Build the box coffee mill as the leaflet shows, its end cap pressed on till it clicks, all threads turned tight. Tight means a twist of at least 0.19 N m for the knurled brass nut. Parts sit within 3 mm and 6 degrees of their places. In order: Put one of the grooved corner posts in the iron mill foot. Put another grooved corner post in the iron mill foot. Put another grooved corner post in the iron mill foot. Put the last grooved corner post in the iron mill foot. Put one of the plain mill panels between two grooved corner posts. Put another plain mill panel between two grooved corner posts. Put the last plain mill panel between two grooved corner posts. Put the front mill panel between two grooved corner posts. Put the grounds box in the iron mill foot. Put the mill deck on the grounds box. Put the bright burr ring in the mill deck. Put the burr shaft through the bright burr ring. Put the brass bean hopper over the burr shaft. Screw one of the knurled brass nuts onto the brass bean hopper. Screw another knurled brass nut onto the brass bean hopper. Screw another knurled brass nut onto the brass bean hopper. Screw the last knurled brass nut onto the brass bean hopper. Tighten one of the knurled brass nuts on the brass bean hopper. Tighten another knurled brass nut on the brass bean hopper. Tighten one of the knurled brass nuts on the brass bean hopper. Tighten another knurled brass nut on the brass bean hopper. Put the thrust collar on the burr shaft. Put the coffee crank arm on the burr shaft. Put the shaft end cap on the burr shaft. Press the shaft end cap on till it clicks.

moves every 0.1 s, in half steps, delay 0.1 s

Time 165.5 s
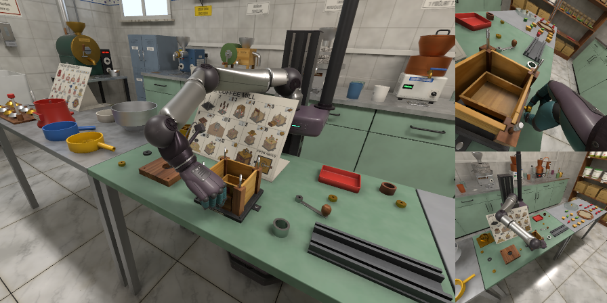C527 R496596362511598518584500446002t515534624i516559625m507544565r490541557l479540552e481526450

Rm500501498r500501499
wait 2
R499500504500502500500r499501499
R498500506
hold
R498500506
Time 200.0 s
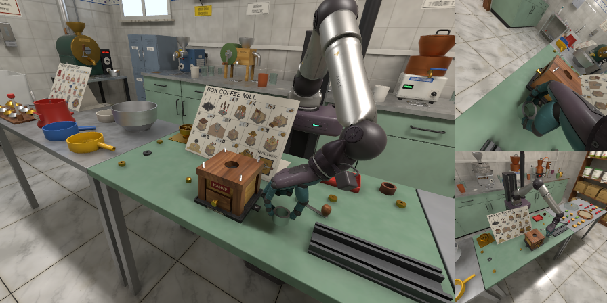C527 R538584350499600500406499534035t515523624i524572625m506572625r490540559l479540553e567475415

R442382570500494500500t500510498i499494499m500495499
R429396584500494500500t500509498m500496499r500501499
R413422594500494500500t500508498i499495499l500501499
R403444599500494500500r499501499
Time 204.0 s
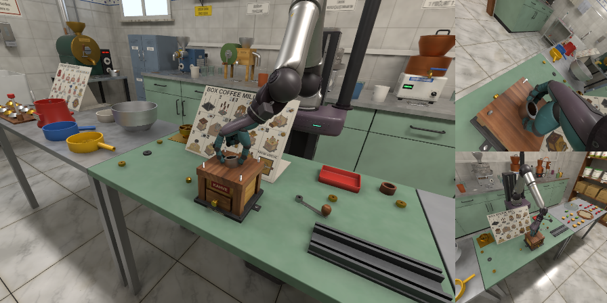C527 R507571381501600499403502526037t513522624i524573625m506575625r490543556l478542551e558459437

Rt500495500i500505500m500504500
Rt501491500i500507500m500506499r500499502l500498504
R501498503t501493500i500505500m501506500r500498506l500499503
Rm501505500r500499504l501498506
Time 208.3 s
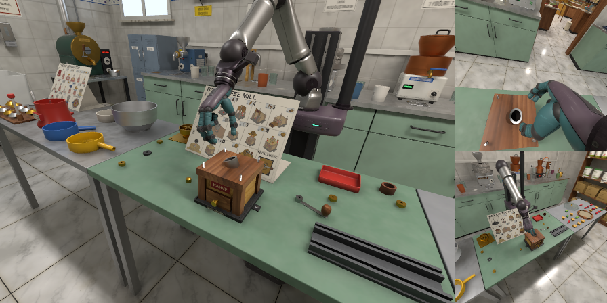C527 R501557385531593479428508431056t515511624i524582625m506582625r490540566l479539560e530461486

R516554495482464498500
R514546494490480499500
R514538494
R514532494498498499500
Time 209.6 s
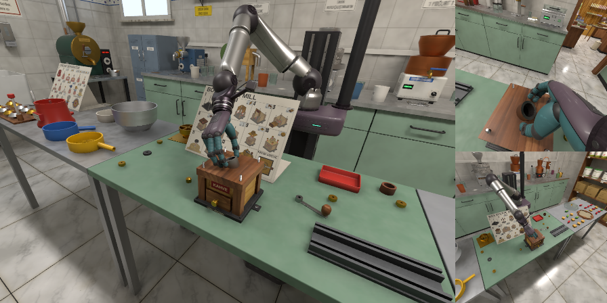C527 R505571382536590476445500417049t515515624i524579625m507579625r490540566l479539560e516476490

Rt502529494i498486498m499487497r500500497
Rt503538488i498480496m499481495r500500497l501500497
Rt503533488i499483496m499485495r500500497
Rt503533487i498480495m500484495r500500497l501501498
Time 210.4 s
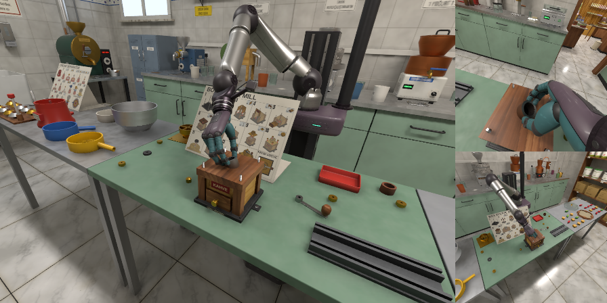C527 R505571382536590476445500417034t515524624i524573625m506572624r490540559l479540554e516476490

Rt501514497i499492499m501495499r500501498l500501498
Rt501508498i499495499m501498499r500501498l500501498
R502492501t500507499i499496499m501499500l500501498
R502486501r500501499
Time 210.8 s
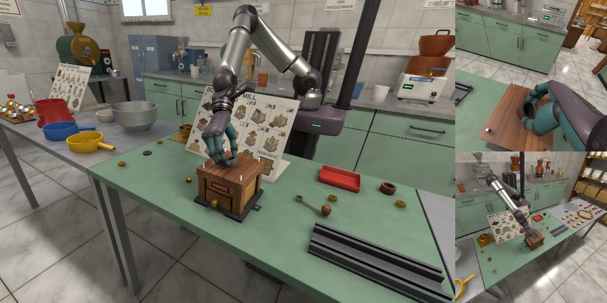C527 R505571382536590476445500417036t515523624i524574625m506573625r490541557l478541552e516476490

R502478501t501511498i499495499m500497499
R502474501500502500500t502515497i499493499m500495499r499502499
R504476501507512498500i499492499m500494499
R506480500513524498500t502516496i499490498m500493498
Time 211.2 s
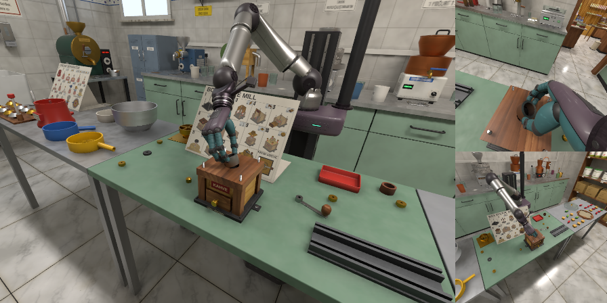C527 R505567382536590476443501418035t515524624i524574625m506574625r490542556l478542551e519473490

R509488499519534500500m500492498
R507492498520540504500t502514497
R506496500521540507500t502513497i498491499m500494499
R506494500520538509500i498492499
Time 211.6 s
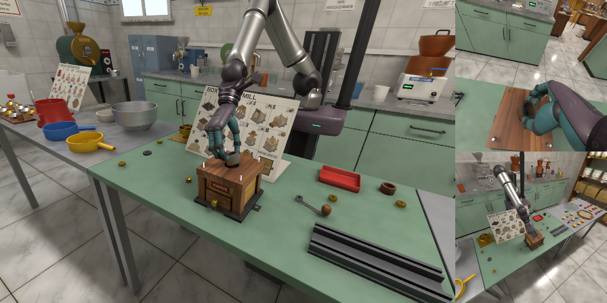C527 R506566382531593480427510433035t516524624i524573625m506573625r490543556l478542551e535458474

R504494499518534510500t501513497m500495499
R504494499513528511500t501512498
R504496501512524510500t501511498i499493499
R504496501512520508500t501510498m500496499
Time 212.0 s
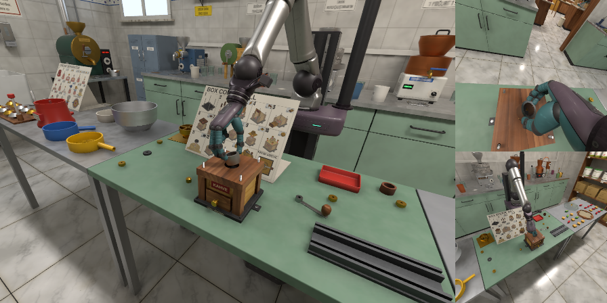C527 R507566382522596484415511448035t516523624i524574626m506573625r490543556l478542551e551452459

R504498501512520508500t501510498
R503498499512520510500t501509498i499494499m500497499
R504498499511522512500e557500453
R504496499509520511500t501508498
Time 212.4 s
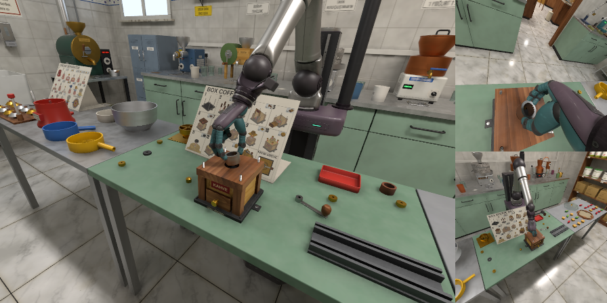C527 R507566381515598488409509460035t516523624i523574626m506573625r490543556l478542551e562451451

R504498501509522511500t501509498
R502500501509522511500t501511498
R504500499509522511500t501513497i499493499m500496499
R504498499509520511500m500495499
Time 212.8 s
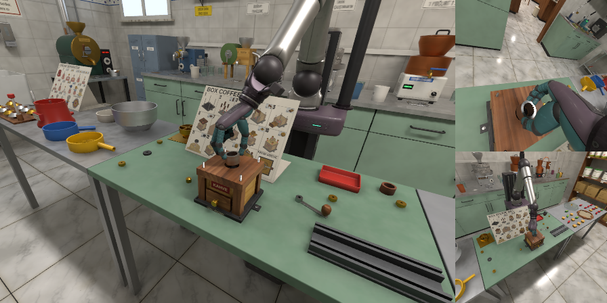C527 R507566381508599492404505473035t516523624i523574626m506573625r490543556l478542551e570452444

R504498499508520513500
R504498501508522513500
R504500501508522513500e546518460
R504498501508520513500t501511498
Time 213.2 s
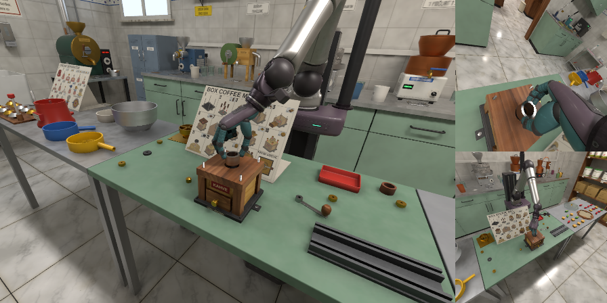C527 R508566381499600496401499486035t516524624i523574626m506573625r490543556l478542551e578454438

R502498501505514510500
hold
R499498502501504503500
Rt500510498m501497499
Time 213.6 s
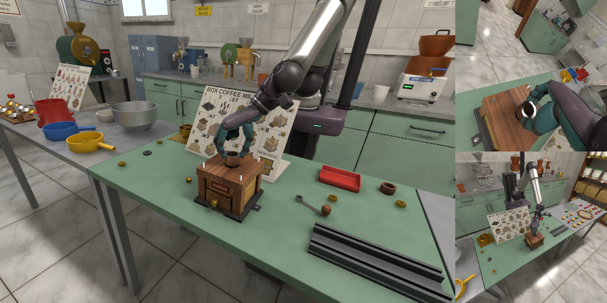C527 R508566381495600499400495492035t516523624i523574626m506573625r490543556l478542551e582456435

Ri499494499
Rt500509498
hold
Rt501510498
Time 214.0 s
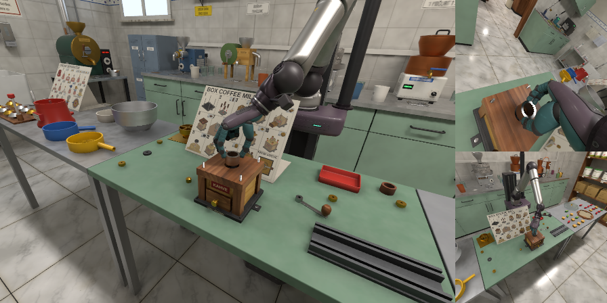C527 R508566381494600499400494492035t516523624i523574626m507573625r490543556l478542551e582456434

Rt501511498m500496499
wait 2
R499504504497500497500
R498508506495500496500
R498512506495500496500
R501512504
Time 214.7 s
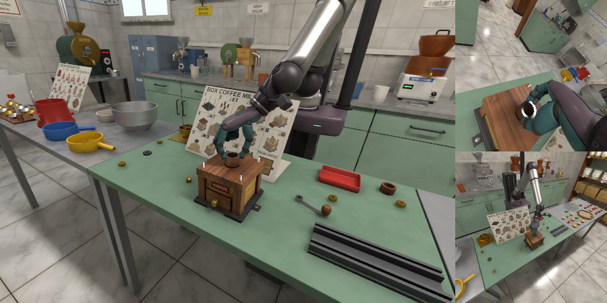C527 R508567381496600497400496492035t516523624i523574626m507573625r490543556l478542551e581456434

R501512503
R499510502
hold
hold
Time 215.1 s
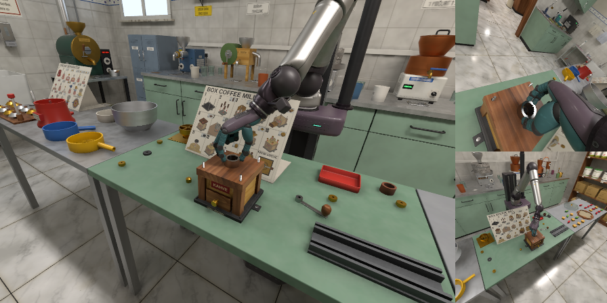C527 R508570381496600497400496492035t516523624i523574626m507573625r490543556l478542551e581457433

hold
R499504504
R499508502
R501512503
R501510503
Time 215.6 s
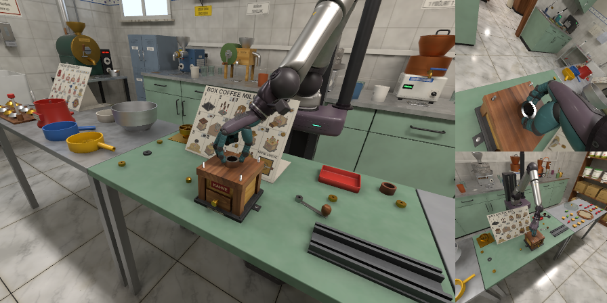C527 R508571381496600497400496492035t516523624i523574626m507573625r490543556l478542551e581458432

hold
R499504502
Rt502509498
hold
hold
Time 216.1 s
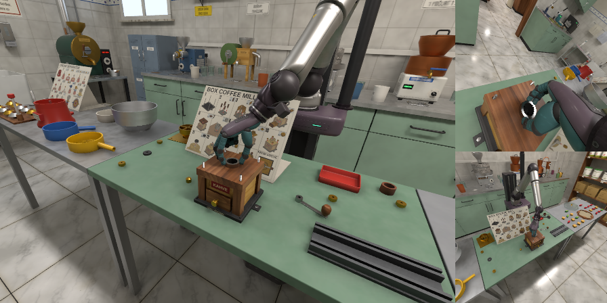C527 R508572381497600497400496492036t516523624i523574626m507573625r490543556l478542551e581458431

Rt501505499i500497499m500498499
Rt500501500i500501500m500500501
Rt500498500i500502500m500502500
Rt500496500i500504500m500504500
Rt500490500i500507500m500508499r500499502l500499501
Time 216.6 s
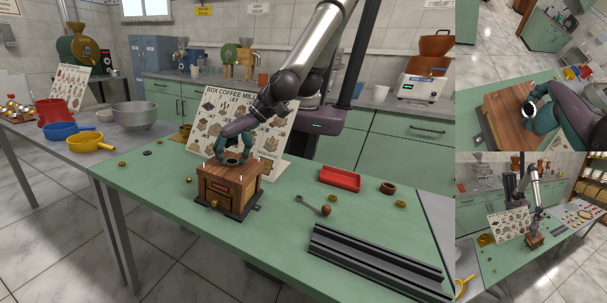C527 R508572381497600497400496492038t515522624i524576626m506575625r490543556l478542551e581458431

Rt500489501r501497503l500499504
Rt500488500i500503500m500503500r500498506l500499503
Rt500491500r500499504l501499505
R501502504t500492500i500499500r500500503
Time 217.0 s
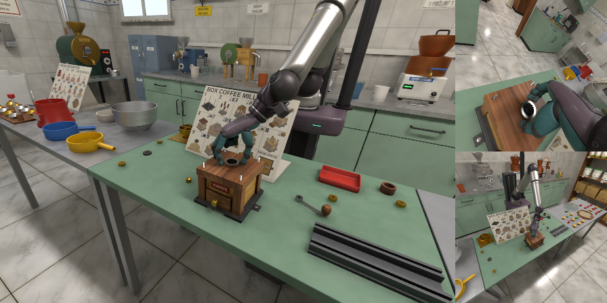C527 R508572381497600497400496492053t515513624i524582626m506581625r490540560l478540554e581458431

Rr500500502l500500503
Rr500500502l500500502
Rt499498500r500500502
Rt499499500r500500502
Rt499500500r500500502l501500501
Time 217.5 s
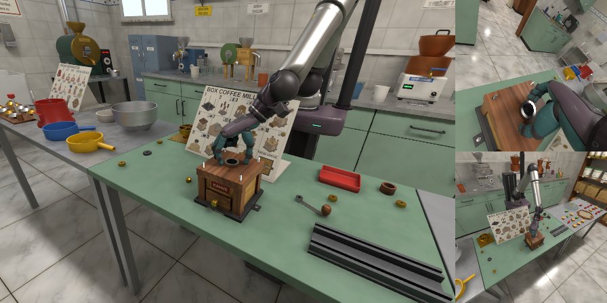C527 R508572381497600497400496492056t515510624i524581626m506580625r490540565l478540559e581458431

R501492503t499501500r500500502
R501476503l500499501
R499462502t499502500l500499501
R499454502t500503500
R499462504
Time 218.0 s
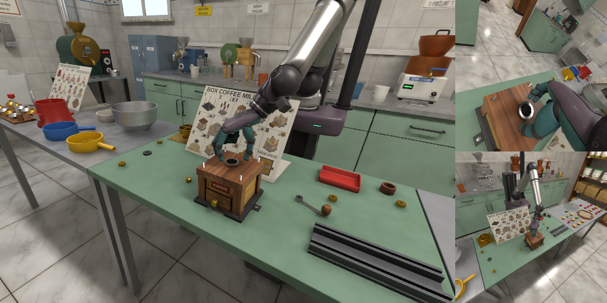C527 R508567381496600497400496493055t515511624i524581626m506580625r490540566l479539560e581456435

hold
hold
hold
hold
Ri499501500m500499500
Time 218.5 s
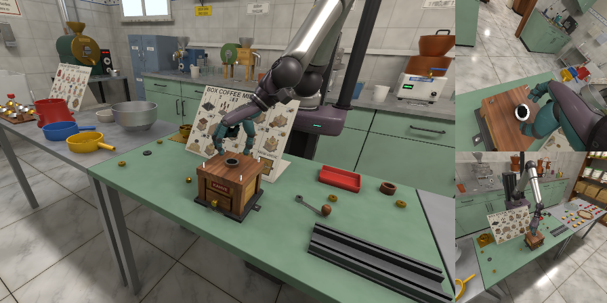C527 R508564381496600497400496492053t515513624i524581626m506580625r490540566l479539560e581454437

Rt500494501i498507501m499490497
Rt500485501i495516500m498471479
Rt500479499i494518499m499465460
Rt501481498i494517497m501475456
Rm501490473
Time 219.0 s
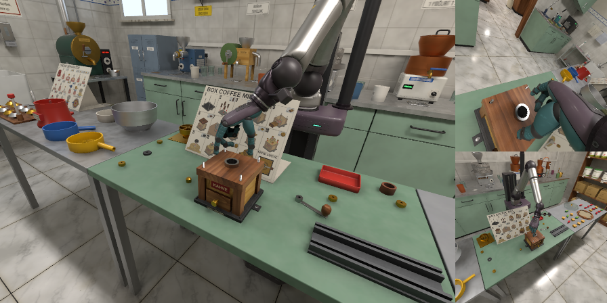C527 R508564381496600497400496492064t515493624i517600625m505545588r490540566l479539560e581454437

Rt500494499m501499488
Rm500500495
hold
Rm500500498
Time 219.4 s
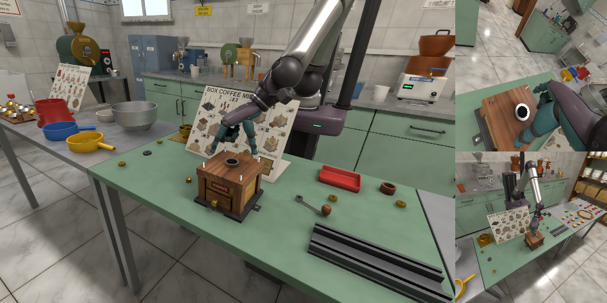C527 R508564381496600497400496492072t515488623i516605624m506544575r490540566l479539560e581454437

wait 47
R487474502500496500500t500514502i499484502
R470448501500494500500t500516502i499482502
R443418509501490498500t500515501i499484501
R422404521501488498500t500510500i500489500
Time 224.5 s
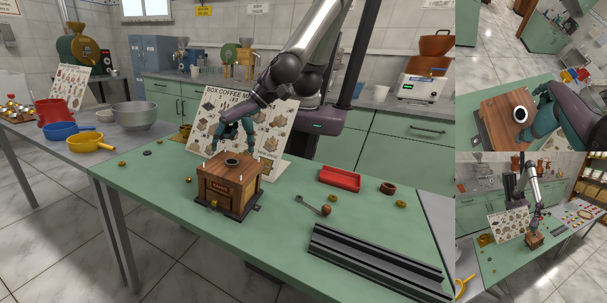C527 R505559381496600497401496490051t515501625i515590626m506544574r490540566l479539560e579452441

R404400539501486498500t500509500i500489500
R396406555501484498500t500512500i500488500
R394422575501486498500t500510500i500488500
R393438592501488498500t500509500i500487500
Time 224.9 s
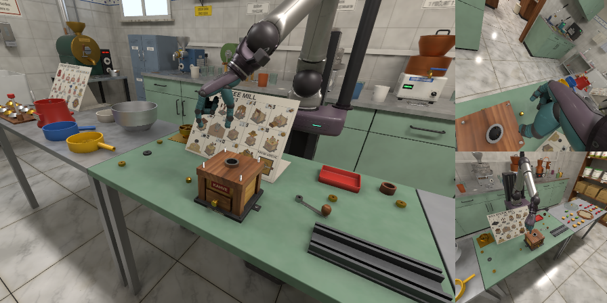C527 R489542388498600498402498482033t515513625i515577626m506544574r490540566l479539560e571448453

R398456608501488498500t500508500i500494500
R402470618502488501500t500510500i500494500
R407484626502490501500t500502499i500495499
R412494630502490501500t501514496i502482495m500500498r500501498l500501498
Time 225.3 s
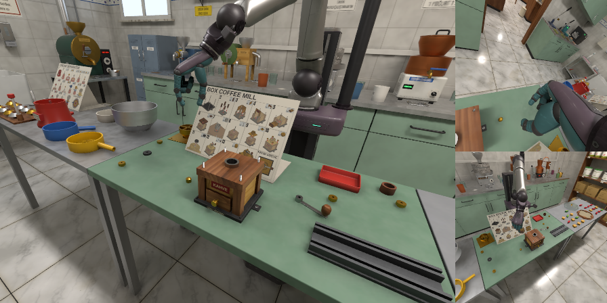C527 R471535406499600498403499475017t515523625i515567626m506543574r490540566l479539560e564447461

R421506634500492500500t500504499i500495499m500500499r500501500l500500499
R429516637500492500500t501515497i502489497m500500498r500500498l500500498
R439526640500494500500t500498502i499510503m500500501r500500501l501500501
R444532642500494500500i499508502
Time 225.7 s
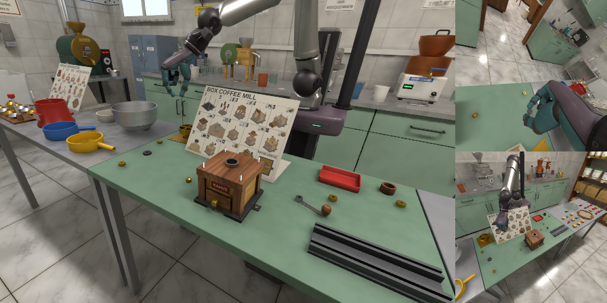C527 R457537429500600499405499470001t516533623i517556623m506544573r490540565l478539558e557448470

R454538645502494501500t499494502
R462544645502494501500
R473548645502494501500
R482554643500496500500
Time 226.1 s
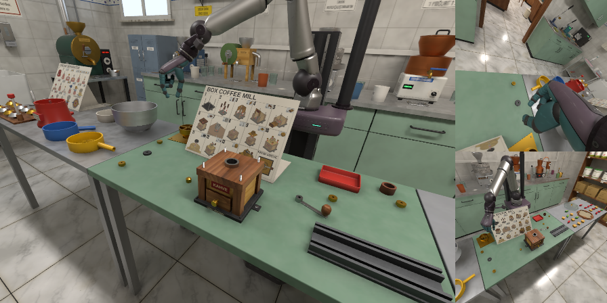C527 R449543454500600500406500467011t515529624i515565625m506544574r490541566l479539560e550450481

R494558643500496500500e471520590
R507562641e478522596
R525564638500498500500
R544566632500498500500
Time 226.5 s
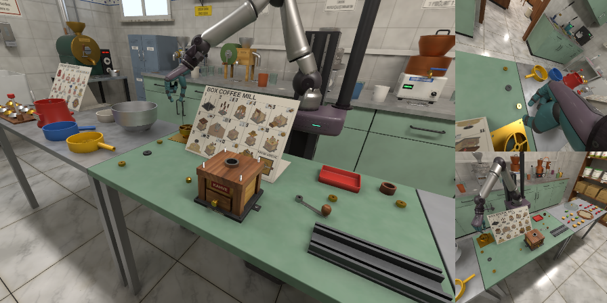C527 R448554479500600500406500465011t515528625i515565625m506544574r490541566l479539560e545453497

R567566618
R589560602500498500500e540508580
R615550574e557492552
R633538549e569478520
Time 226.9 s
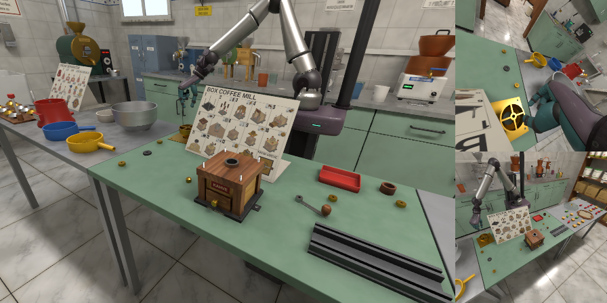C527 R460565499500600500407500464011t515528625i515565625m506544574r490541566l479539560e551455511

R645522513e579464483
R648508484e581458450
R643500460e579454422
R632498450e569460409
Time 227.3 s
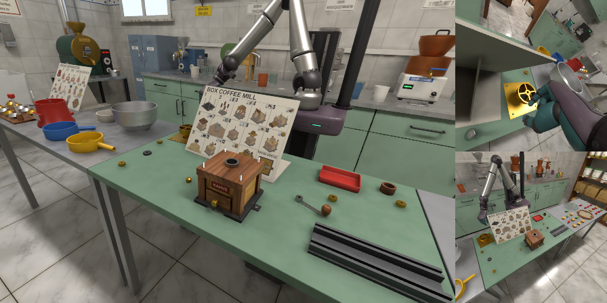C527 R485569501500600500407500464011t515528625i515565625m506544574r490541566l479539560e565448505

R599510454e540476433
R562524465e510492468
R529524482e493500496
hold
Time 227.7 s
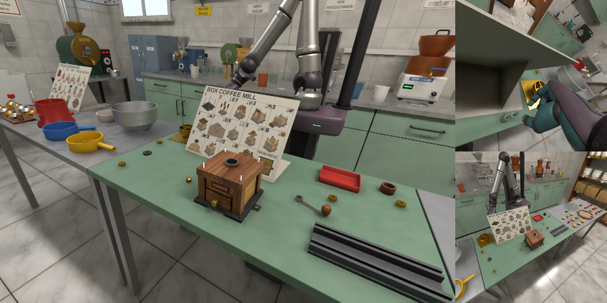C527 R501571494500600500407500464011t515528625i515565625m506544574r490541566l479539560e570445497

hold
hold
hold
hold
R500500500
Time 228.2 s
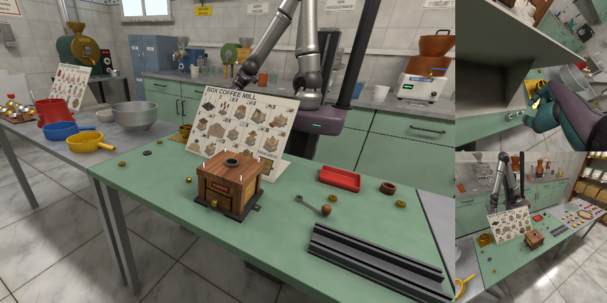C527 R502572494500600500407500463011t515528625i515565625m506544574r490541566l479539560e570445497

hold
hold
R500500500
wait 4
R499500497
hold
hold
R501500498
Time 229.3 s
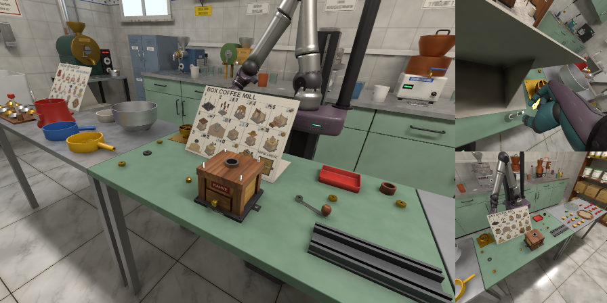C527 R501572493500600500407500464011t515528625i515565625m506544574r490541566l479539560e569445497

hold
hold
R500500500
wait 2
R503518499500504500500
R503538499500508500500e464512520
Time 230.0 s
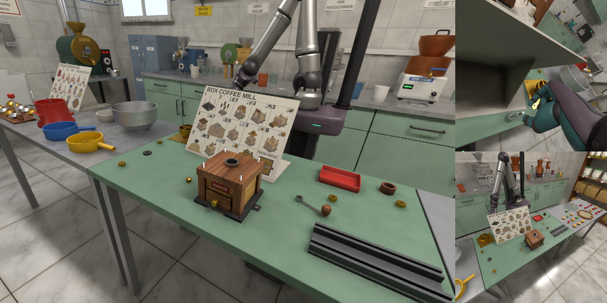C527 R501573493500600500407500464011t515528625i515565625m506544574r490541566l479539560e569445498

R504554499500508500500e444518524
R502556501e432522516
R502554501e429524511
R500550500e432524503
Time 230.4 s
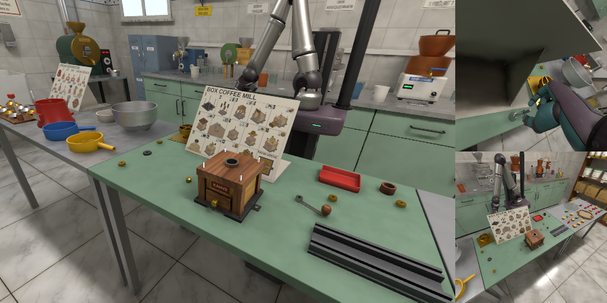C527 R502582493500600499406500467011t515528625i515565625m506544574r490541566l479539560e558449502

R500534500e452518499
R500516500
hold
hold
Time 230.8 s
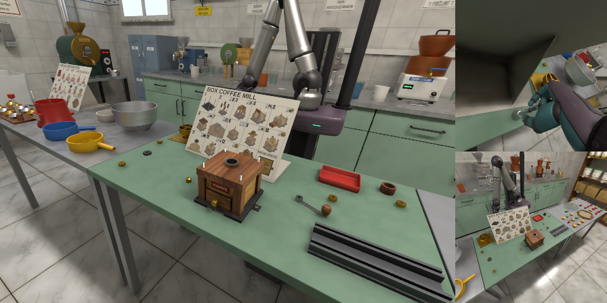C527 R502587493500600500406500467011t515528625i515565625m506544574r490541566l479539560e552451502

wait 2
Rt500506500i500495500
hold
Rt500506500i500494500
Rt500505500i501494500
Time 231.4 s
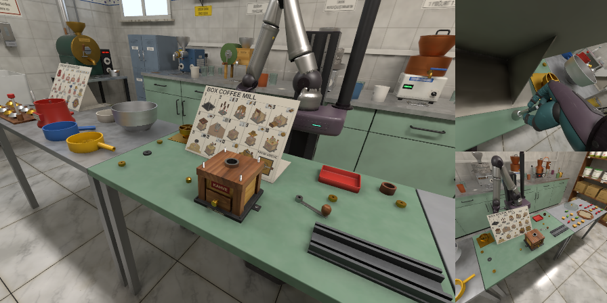C527 R502587493500600500406500467004t515534625i515560626m506544574r490541566l479539560e552451502

Rt500505500i501494500
Rt500505500i501494500
Rt500503499i500496499
Rt501507497i501493497m500500498r500500498l500500498
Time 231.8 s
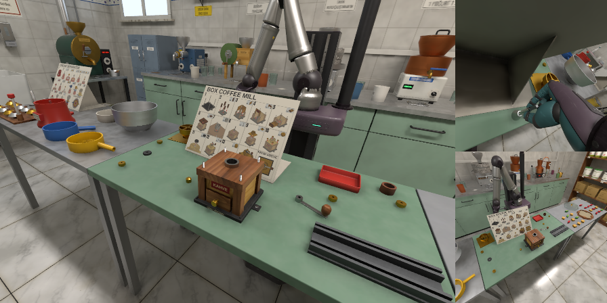C527 R502587493500600500406500467000t515535625i516557627m506544574r490541566l479539560e552451501

Rt501510496i501491496m500500497r500500497
Rm500500497l500500497
Rt501511497i502490497m500500497r500500497
Rt501510497m500500497r500500497l501500498
Rm500500497l501501498
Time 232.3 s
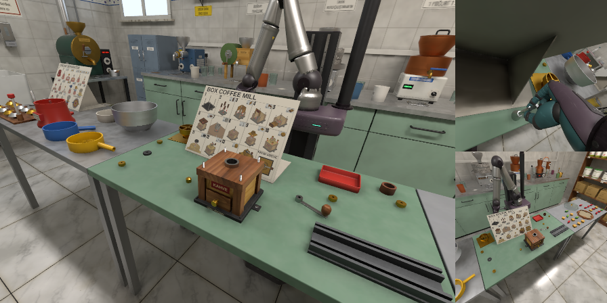C527 R502587493500600500406500467000t515537624i516556626m506544570r490541562l479539557e552451502

Rm500500497r500500497l501501498
hold
Rm500500497r500501497l500500498
Rl501499499
hold
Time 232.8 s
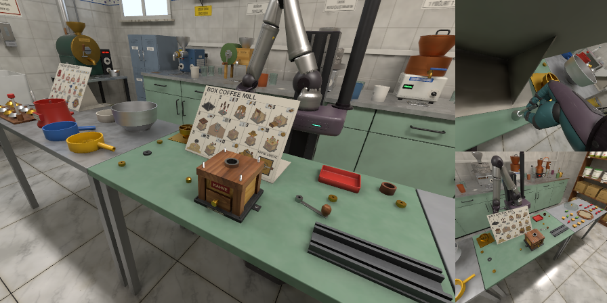C527 R502587493500600500406500467000t515537624i517556626m506544565r490541558l479540553e552451502

hold
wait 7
R499476502e524486485
R494454504e545476470
R477438520500498500500
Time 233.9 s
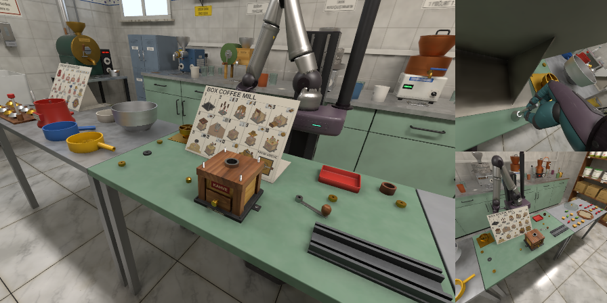C527 R501584493500600500406500467000t515537624i517556626m506544565r491541558l480539553e555449499

R455438536500496500500
R426438554500492500500
R403438559500488500500
R387436552500486500500
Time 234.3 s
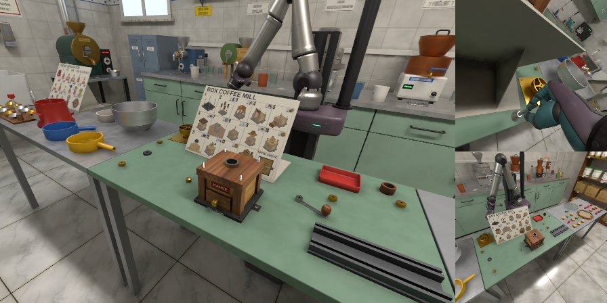C527 R490573501500600500407499463000t515537624i517556626m506544565r491541558l480539553e559448498

R379438537500484500500
R375440502500482500500
R379444470502480501500
R395448429502478501500
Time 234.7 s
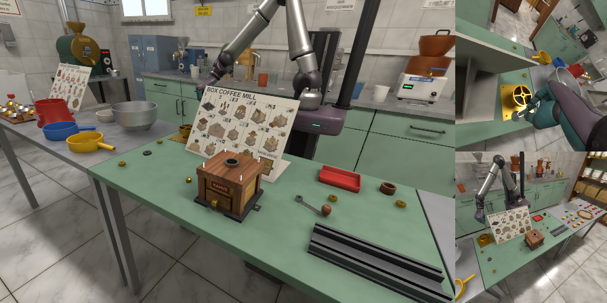C527 R469562504500600500412500453000t515537624i517556626m506544565r491541558l480539553e551450497

R415454399500476500500
R439460376500474500500
R462468364500474500500
R482472358499474502500
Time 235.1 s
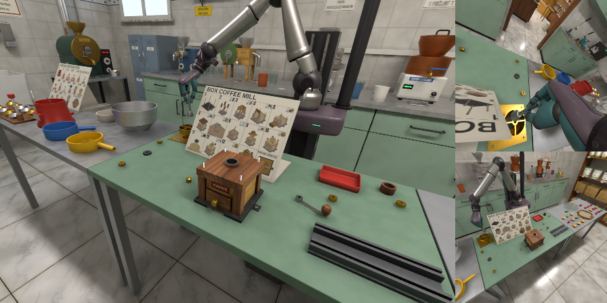C527 R456555484501600500420501440000t515537624i517556626m506544565r491541558l480539553e546452491

R498476355499474502500
R511478354499472502500
R521480356500470500500
R531482357500470500500
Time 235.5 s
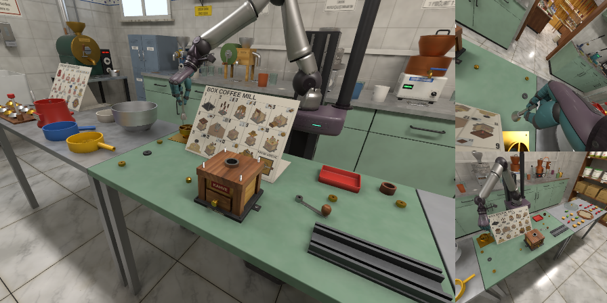C527 R456552459500600500431500428000t515537624i517556626m506544565r491541558l480539553e546451484

R539484359500470500500
R547486360498470499500
R554486364498470499500
R562484366498468499500
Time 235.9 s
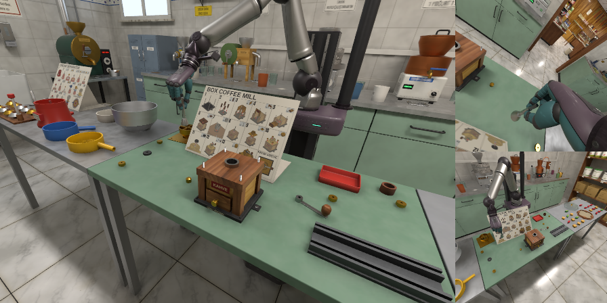C527 R463549434500600500445500416000t515537624i517556626m506544565r491541558l480539553e547451478

R567484370499468502500
R572486372499466502500
R576488375500464500500
R583488378498466499500
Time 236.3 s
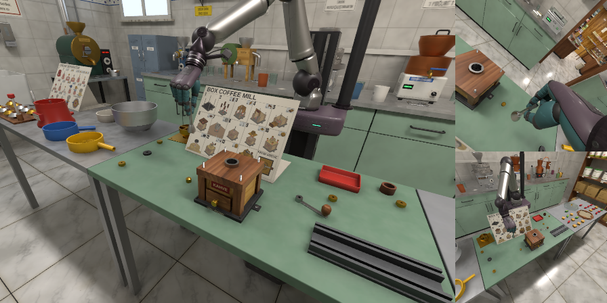C527 R475547411500600500463500407000t515537624i517556626m506544565r491541558l480539553e549450473

R590488384498468499500
R598488391498468499500
R606492399500466500500
R610500413500464500500
